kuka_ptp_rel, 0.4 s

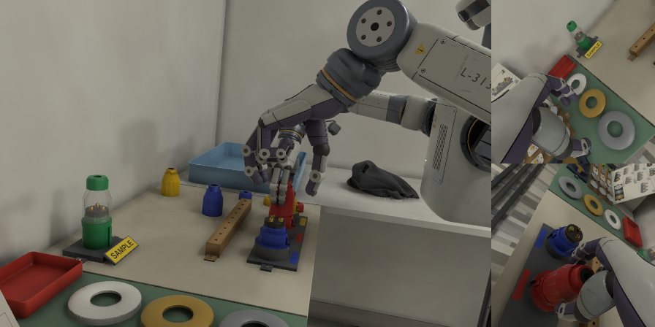R joints 96 40 -100 115 95 -46 -7, 450 -25 889, 0 0 -100, 18 98 0, 62, tips 15 8 124, 24 85 125, 6 85 126, -10 41 64, -22 39 59. L joints 110 95 -84 124 94 -77 15, 417 387 1032, 0 0 -100, -96 26 0, 60, tips 15 -10 124, 24 -84 125, 6 -84 125, -10 -40 66, -22 -39 59. Torso joints 601. Camera 374 938 1171, 17 -96 -21, -98 -20 9

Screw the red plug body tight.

R: PTP_REL {A1 -10.75, A2 -8.95, A3 14.05, A4 -16.55, A5 17.38, A6 -27.09, A7 -48.10}
R: GRIP(61.8)
R: SET_ring({ring_x 0.0, ring_y 0.0, ring_z 1.1})
L: PTP_REL {A1 0.01, A2 0.15, A3 0.00, A4 -0.04, A5 0.08, A6 0.03, A7 -0.18}
